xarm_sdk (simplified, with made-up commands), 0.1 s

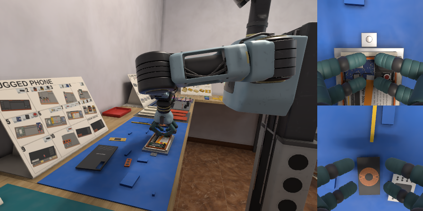R 426 -235 39, 26 3 -96, 11 -99 0, 35, tips 19 -26 110, 19 25 110, -19 26 110, -19 -26 110. L 365 -70 17, -1 -29 -96, -100 2 0, 9, tips 19 13 109, 19 -12 109, -19 -13 109, -19 13 109. Base. Camera 238 708 326, 20 -96 -21, -97 -21 6
right.set_servo_cartesian([426.4, -234.8, 38.8, 179.9, -15.2, 6.1])
right.set_gripper_position(267)
right.move_thumb(18.6, -25.8, 110.1)
right.move_index(18.6, 25.4, 110.3)
right.move_middle(-18.6, 25.6, 110.4)
right.move_ring(-18.6, -25.7, 110.4)
left.set_servo_cartesian([364.7, -70.3, 17.3, 179.8, -16.8, -91.4])
left.set_gripper_position(66)
left.move_thumb(18.6, 12.5, 109.0)
left.move_index(18.6, -12.3, 109.1)
left.move_middle(-18.6, -12.8, 109.1)
left.move_ring(-18.6, 12.5, 109.0)
base.move(0.0, 0.0, 0.0)

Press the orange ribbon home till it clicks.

right.set_servo_cartesian([426.5, -234.9, 38.6, 179.9, -15.2, 6.1])
right.set_gripper_position(268)
right.move_thumb(18.6, -26.4, 110.1)
right.move_index(18.6, 26.3, 110.2)
right.move_middle(-18.6, 25.4, 110.2)
right.move_ring(-18.6, -26.0, 110.5)
left.set_servo_cartesian([366.1, -70.9, 15.8, 179.8, -16.9, -91.4])
left.set_gripper_position(45)
left.move_thumb(18.6, 11.6, 108.4)
left.move_index(18.6, -10.6, 108.1)
left.move_middle(-18.6, -10.2, 108.1)
left.move_ring(-18.6, 9.9, 107.9)
base.move(0.0, -0.1, 0.0)
